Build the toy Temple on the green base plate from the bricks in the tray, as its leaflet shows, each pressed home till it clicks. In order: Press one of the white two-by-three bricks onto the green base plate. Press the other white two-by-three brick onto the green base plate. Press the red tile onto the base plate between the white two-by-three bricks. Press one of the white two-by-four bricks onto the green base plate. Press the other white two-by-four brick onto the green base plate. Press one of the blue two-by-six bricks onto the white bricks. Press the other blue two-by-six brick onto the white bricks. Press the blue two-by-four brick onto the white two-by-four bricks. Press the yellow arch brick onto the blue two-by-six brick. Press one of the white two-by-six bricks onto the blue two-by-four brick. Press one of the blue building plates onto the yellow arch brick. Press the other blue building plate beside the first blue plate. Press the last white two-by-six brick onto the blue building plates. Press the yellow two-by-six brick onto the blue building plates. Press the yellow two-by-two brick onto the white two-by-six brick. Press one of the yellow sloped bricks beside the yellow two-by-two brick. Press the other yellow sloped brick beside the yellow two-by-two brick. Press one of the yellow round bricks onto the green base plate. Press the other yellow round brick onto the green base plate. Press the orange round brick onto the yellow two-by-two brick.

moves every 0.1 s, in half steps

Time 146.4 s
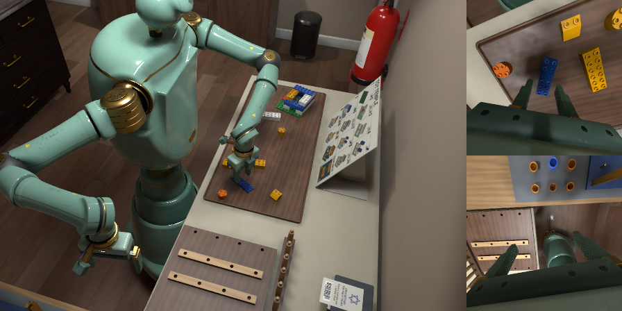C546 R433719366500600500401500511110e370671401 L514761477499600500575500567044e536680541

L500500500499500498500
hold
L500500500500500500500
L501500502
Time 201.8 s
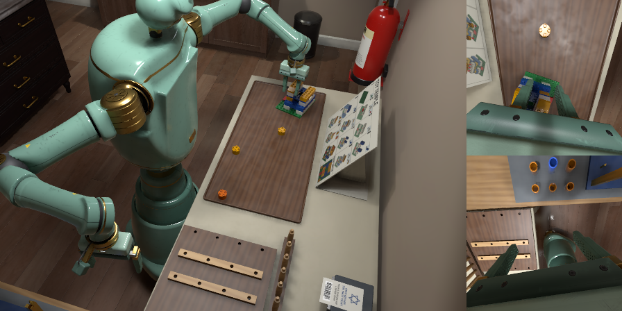C546 R433719366500600500401500511110e370671401 L566741575496599491411501545044e515662625

L470540411488484508500
L472542410487484506500
L472544412486484504500e529514469
L474546418486484504500e529514467
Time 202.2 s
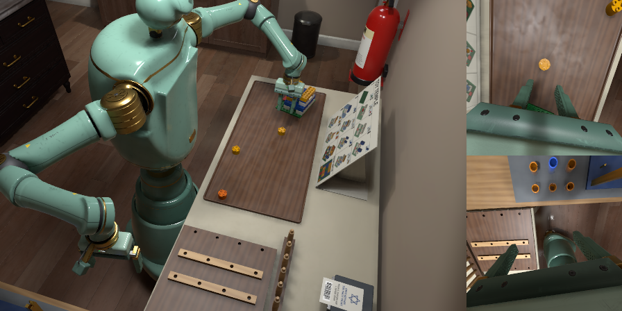C546 R433719366500600500401500511110e370671401 L560750556493598481406500534044e522665619

L481552437488486503500
L487554460490490503500
L493546481
L499532496498498499500
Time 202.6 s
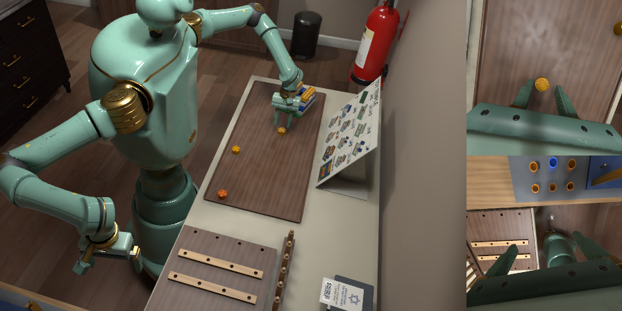C546 R433719366500600500401500511110e370671401 L558761548492597475404499528044e526670613

L500516500
hold
hold
hold
L502506501
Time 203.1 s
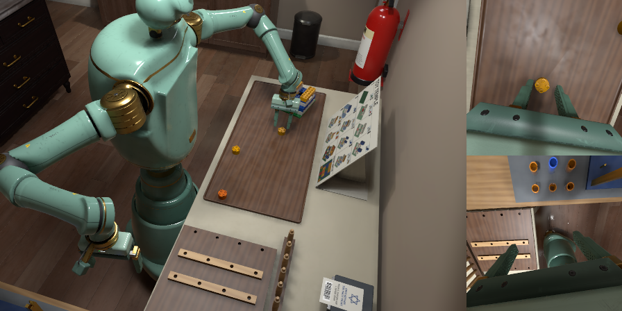C546 R433719366500600500401500511110e370671401 L558762548493597475404500527044e526671613

L504512501
L504520501
L504526501
L502524501
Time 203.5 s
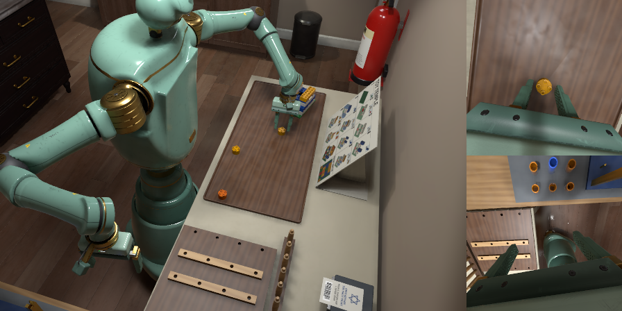C546 R433719366500600500401500511110e370671401 L559766548493597475404500527044e527674611

L500514500
L498506501
L500502500
hold
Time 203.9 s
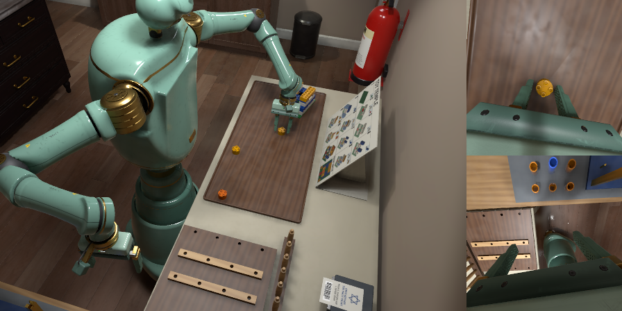C546 R433719366500600500401500511110e370671401 L559768548493597475404500527044e527675611

L500500500500500500460
L500500500500500500460
L500498500500500500464
hold
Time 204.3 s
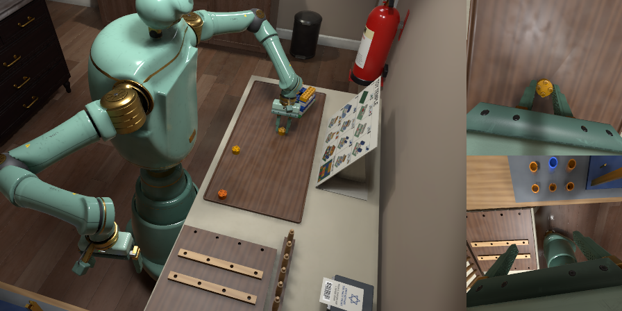C546 R433719366500600500401500511110e370671401 L559768548493597475404500527031e527675611

L498496501
L498486501
L500470500
L500444500
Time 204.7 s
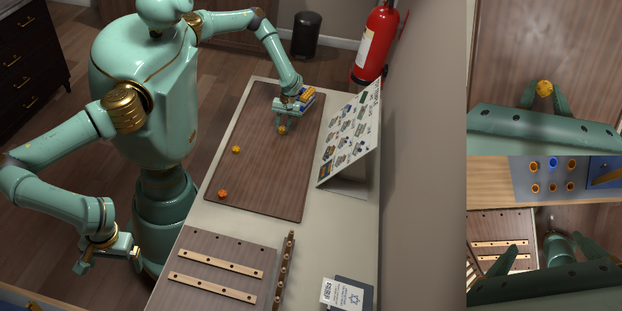C546 R433719366500600500401500511110e370671401 L559766548493597475404500527031e526673612

L502424508500498500500
L509422535500492500500
L517428562501486502500
L520436582501484502500
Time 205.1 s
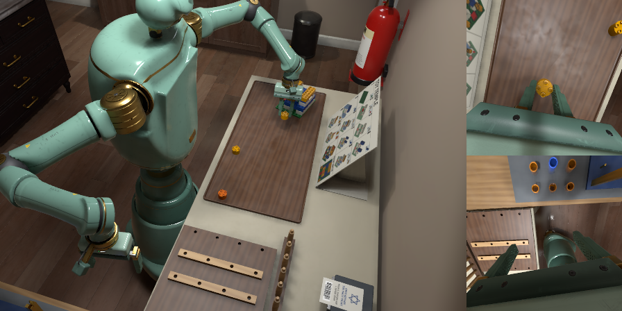C546 R433719366500600501401500511110e370671401 L560751553495597475403501523031e520666620

L524444591501482502500
L526452595500482500500
L526458597500482500500
L527466600501484502500
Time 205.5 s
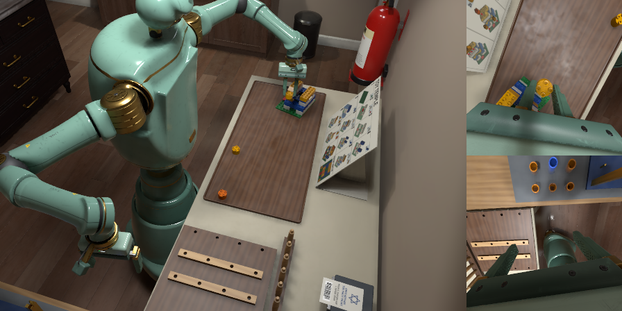C546 R433719366500600501401500511110e370671401 L567738576498597474400501508031e510663629

L528474602501484502500
L528482604500482500500
L528488604502482499500
L528494604502484499500
